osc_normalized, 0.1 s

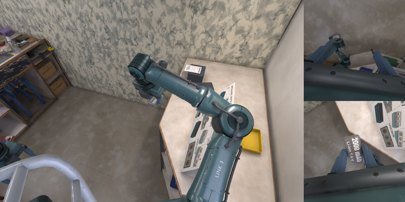R 502 -228 335, 22 -20 -95, -66 -75 1, 37. L 361 335 195, 0 0 -100, 91 -41 0, 100. Base. Camera 42 -176 830, 67 -6 -74, -15 -99 -6

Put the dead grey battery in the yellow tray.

[0.000, 0.000, 0.000, 0.000, 0.000, 0.000, 0.43, 0.000, 0.000, 0.000, 0.000, 0.000, 0.000, -0.82, -0.016, -0.022, 0.018]
